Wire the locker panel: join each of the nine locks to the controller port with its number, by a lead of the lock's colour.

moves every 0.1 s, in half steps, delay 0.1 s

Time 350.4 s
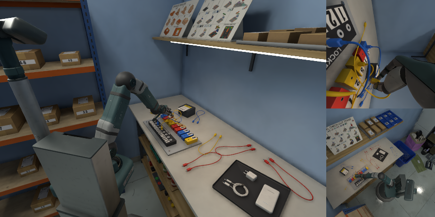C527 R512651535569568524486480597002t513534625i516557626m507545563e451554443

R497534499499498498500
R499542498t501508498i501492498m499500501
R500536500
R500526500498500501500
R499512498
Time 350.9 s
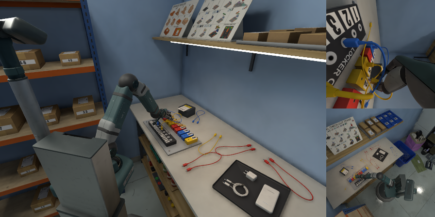C527 R512659535569568524485481597002t513534625i516558626m506545564e454557447

Rt502509498i501491497
R500500500
hold
hold
R501504502t502510497i502490497
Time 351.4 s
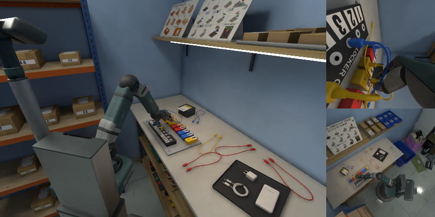C527 R511661535569568524485481597002t514534625i516557626m506545564e454558448

R501506502
R501508502
R498508501
R497508499
R497508499
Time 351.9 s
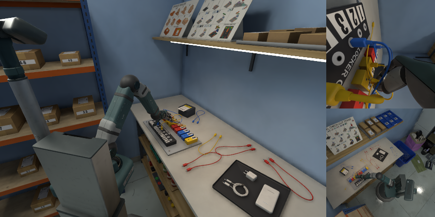C527 R512663536569568524485481597002t514534625i517557626m506545564e455559449

R499508498
R497508499
R494508499502500499500t502512497i501488496m500500499
R493506497503500501500t503513496i502486495
R493506497t504515495i502484494
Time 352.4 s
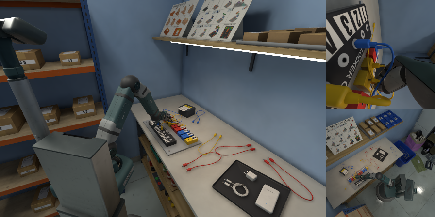C527 R511664535569568525485480597001t512535625i516557626m506545564e455560450

R494504499503500501500t505516495i503483494
R493504497t505518494i503481493
R492504498501500502500i503480492
R492504498501500502500t506519494
R490506499
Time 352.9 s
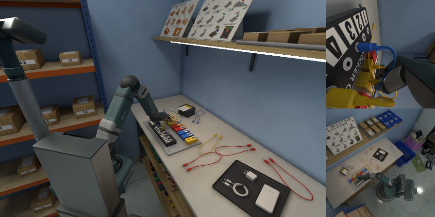C527 R509664535569568526485478596001t511535624i516557626m506545563e455560450

R491506496
R494504494
R501502497
R505502497
R507504500
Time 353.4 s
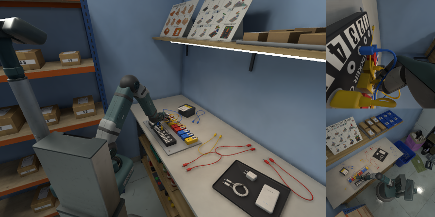C527 R508665534569568526485478596001t511535624i516557626m506545563e454559450

R505504504
hold
hold
hold
hold
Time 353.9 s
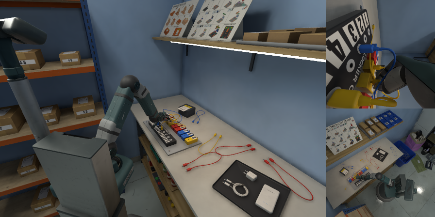C527 R509665534569568526485478596001t512535624i516557626m506545563e455560450

hold
hold
hold
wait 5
R503502501t505522492i504477490
Rt507529488i506471486
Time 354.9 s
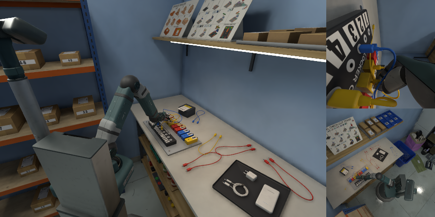C527 R509665534569568526485478596001t512535624i516557626m506545563e455560450

R503504501500500500500t507530487i506470485
hold
R503506501i506470485
R502508499
R502510499
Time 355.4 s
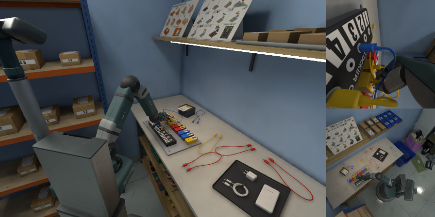C527 R509665535569567526485478596000t510536624i516556626m506545563e455560451

R503512498
R503512498
R503514498
R505514497
R505514497
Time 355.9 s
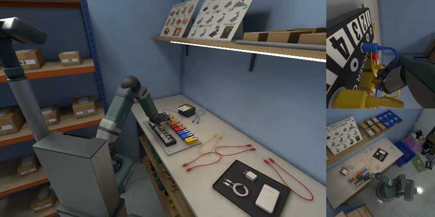C527 R509666535569567526485477596000t508537624i516557626m506545563e456561451

R504514495498500501500
R504516495
hold
hold
R503508498
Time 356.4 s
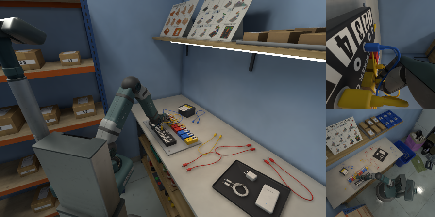C527 R509667534569567526485477596000t507538623i516557626m506545563e456562452

R502504499t510519493i504477490m500500502
R502502499t508503499i501495497m500499504
R502502499t507492501i499507499m500497508
R502502499t507490501i499509499m500499509
R500500500t506491501i499509500m500500506
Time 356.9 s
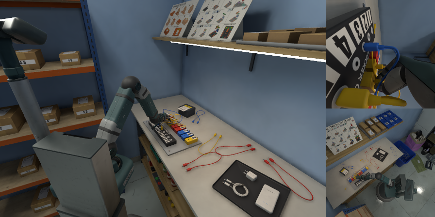C527 R510667534569568526486478596003t513533624i516560625m506543569e456561451

R496492498t502495500i499505500m500501503
R492484495i500501500m500500502
R485470495500498500500i500499500
R480456494t499501500
R475446490500498500500
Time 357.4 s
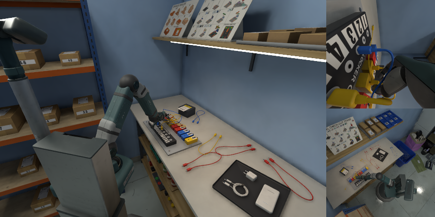C527 R508664534569568526485478596013t516527624i515566625m506543574e454559449

R475438490500496500500
R479438492
R485444495500498500500
R491462496
R493476497
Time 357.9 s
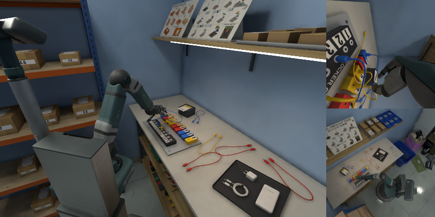C527 R502648532568568528482478596012t515528624i515566625m506543574e446549438

hold
hold
hold
hold
R504504502497500499500t500501500i500499500
R507510503492498498500t500505499i500495499m500500499
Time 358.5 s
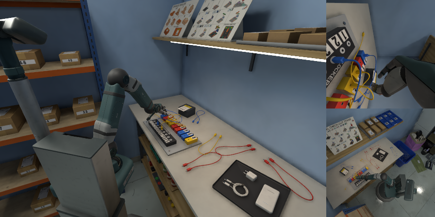C527 R501645531568568528482478596012t515528624i515566625m506543574e445548436

R510520505486496500500t500501500i500499500m500501500
R513528509481496500500t500499500
R515532509478496499500
R517534508480496498500
R519536507486498500500
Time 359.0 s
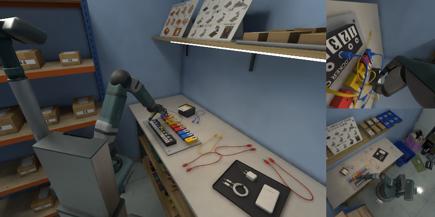C527 R503650533568570522479489597010t515529624i515565625m506544574e447550440

R519538507491500501500
R518538505
R517534504499502498500
R514528503
R511522503
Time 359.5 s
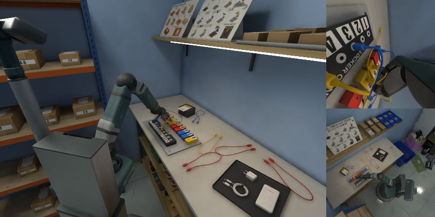C527 R509661534568572516478499598011t515528624i515565625m506544574e452556446

R506512501
hold
hold
hold
Rt500504500i500495500
hold
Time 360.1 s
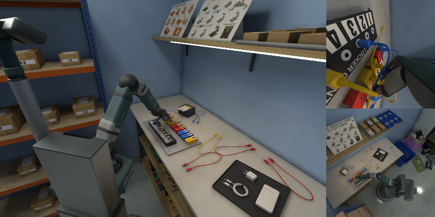C527 R510664534568572515479499598011t515528624i515565625m506544574e454558448

Rt500504500i500495500
Rt500504500i501495500
Ri501495500
Rt500504500i500499500
Rt501505499i501493498
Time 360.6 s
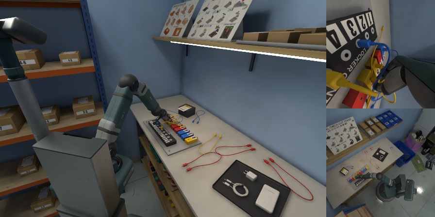C527 R510664535568572515479499598003t515533624i516559626m506544574e454558448

Rt501515495i502483494m500500497
Rt503524491i505474489
Rt503525489i505473487m500500497
Rm500500497
Rt503525490m500500497
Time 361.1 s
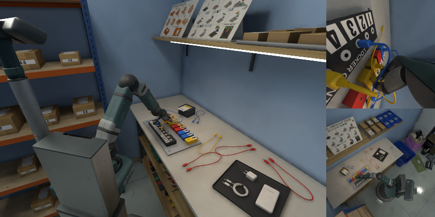C527 R510664535568572515479499598001t515535624i516557626m506544572e454558448

Rm500500497
Rm500500497
hold
Rt503526489i505472487m500500497
R497500499t503527488i505471486m500500497
R496500500
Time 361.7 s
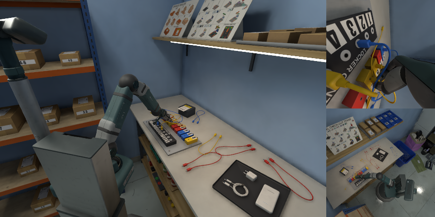C527 R510664535568572515479499598000t516535624i516557626m506544566e454558448

R497500499t503528488m500500497
hold
R500504500
R502506499
R502508499
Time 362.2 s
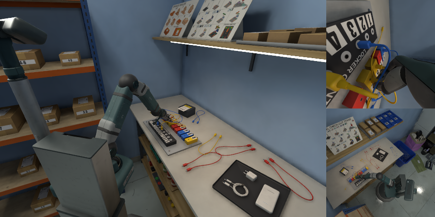C527 R510664535568572516479499598000t515535624i516557626m507544563e454558448

R501512497
R502514496
R502516496
R503518498
R503522498
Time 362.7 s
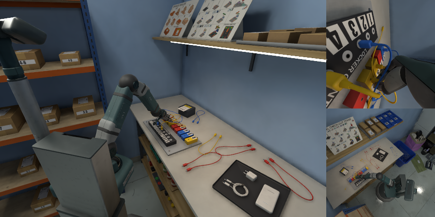C527 R510665534569571516479499598000t514536624i516557626m507544563e454558449

R504522495
R504522495
R504522495
hold
hold
R500520496
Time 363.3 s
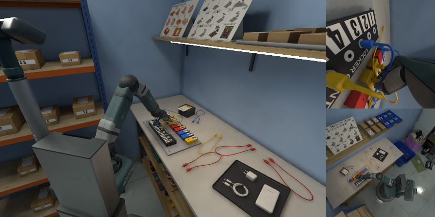C527 R510665534569571516479498598000t511536623i516558626m507544563e454559449

hold
R500520496
hold
hold
hold
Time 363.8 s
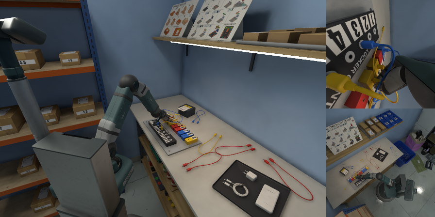C527 R510666534569571516479498598000t510537623i516558626m507544563e454559449

R501520494i506469485m500501500
R502520492t508527489
R504520495
R506516498
R504516500
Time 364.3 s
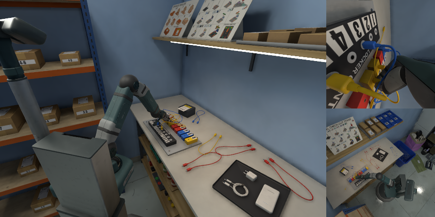C527 R509666534569571516479498598000t511537623i516559626m507545563e454559449

R503514501
R501514497
R500516496
R501516494
R504514495
R505514497
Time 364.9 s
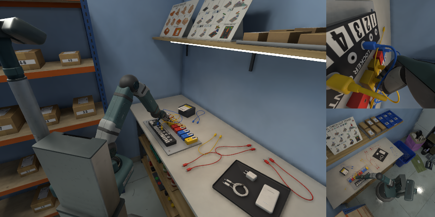C527 R509666534569571516479498598000t511538623i516559626m507545563e454559450

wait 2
R503508498t507523490i506471486m500499501
R502502499t506511496i503485493m500498504
R502500499t504496500i500501498m500500506
R502500499t504491501i500507499m500499506
Rt503490501i499507500
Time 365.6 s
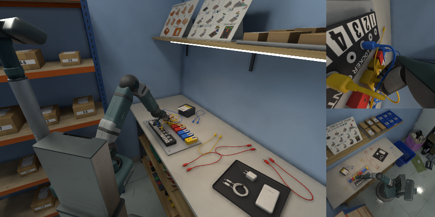C527 R509666534568572515479499598002t513535623i516560625m507544567e454559449

R500496500i499507500m500500502
R497490499t500497500i499502500m500500502
R492484498500498500500m500500502
R483470496t500501500i500499500m500500502
R480458494500498500500m499500502
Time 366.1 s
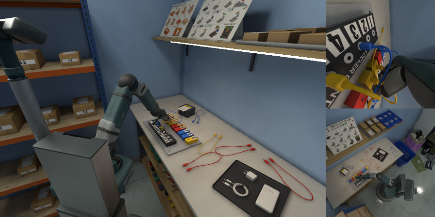C527 R508663534568572516478499598013t515527624i515567625m507543571e453557448

R478444495500496500500m499500502
R476438496m500500502
R480438494
R485444495500498500500m500500501
R489460497
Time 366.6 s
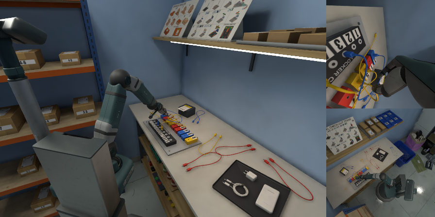C527 R503649532567572518476499597012t515528624i515566625m506543574e446550439

R493478500
R498490501
hold
R500500500
hold
Rt500497500i500502500
R497500507499502503500
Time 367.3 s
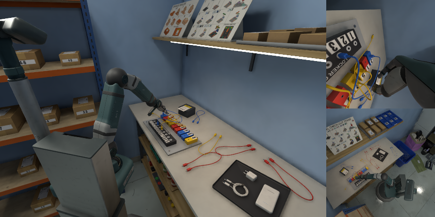C527 R501643532567572518475499597012t515528624i515566625m506543574e444547435

R495500515502502506500i500502500
R489500528503506512500
R485500540506510520500
R484500553507514526500
R479500560506514529500
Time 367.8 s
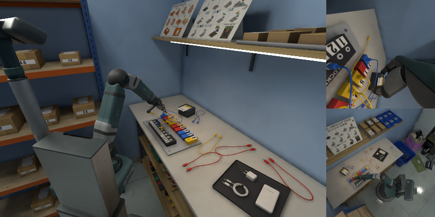C527 R498644539559579517481494598016t515525624i515568625m506543574e444549438

R476500563506516529500
R476500563508516528500
R477500564506516529500
R478500563506518529500
R477500562506518529500
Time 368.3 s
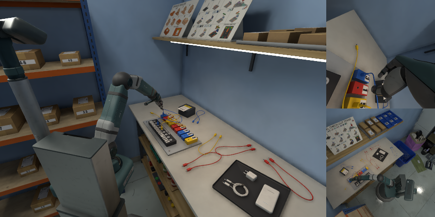C527 R492644556538592514499485599016t515525624i515568625m506543574e446555448

R476502563505518527500
R476502563505520527500
R477502562504520528500
R477500562504520528500
R478502563505520527500
